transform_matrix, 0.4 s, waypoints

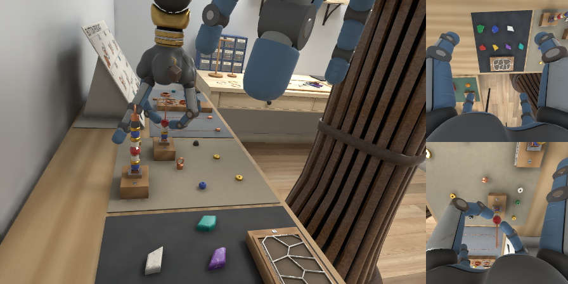R 690 -121 78, 0 0 -100, 43 -90 0, 26, tips 0 -23 163, 140 0 163, 0 23 163, -139 0 163. L 753 278 292, 11 -4 -99, 38 -92 8, 195, tips 0 110 179, 110 0 179, 0 -110 179, -110 0 179. Camera 952 411 319, -55 -72 -42, -82 56 12
right matrix: 0.903 0.429 0.000 0.690 0.429 -0.903 0.000 -0.121 0.000 0.000 -1.000 0.078; gripper: 0.026; thumb: 0.000 -0.023 0.163; index: 0.140 0.000 0.163; middle: 0.000 0.023 0.163; ring: -0.139 0.000 0.163
left matrix: 0.920 0.376 0.111 0.753 0.383 -0.923 -0.043 0.278 0.086 0.082 -0.993 0.292; gripper: 0.195; thumb: 0.000 0.110 0.179; index: 0.110 0.000 0.179; middle: 0.000 -0.110 0.179; ring: -0.110 0.000 0.179

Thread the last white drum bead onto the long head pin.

right matrix: 0.818 0.575 0.000 0.727 0.575 -0.818 0.002 -0.111 0.001 -0.001 -1.000 0.093; index: 0.143 0.000 0.160; middle: 0.001 0.023 0.163; ring: -0.146 0.000 0.158
left matrix: 0.920 0.376 0.112 0.752 0.383 -0.923 -0.044 0.278 0.086 0.084 -0.993 0.292
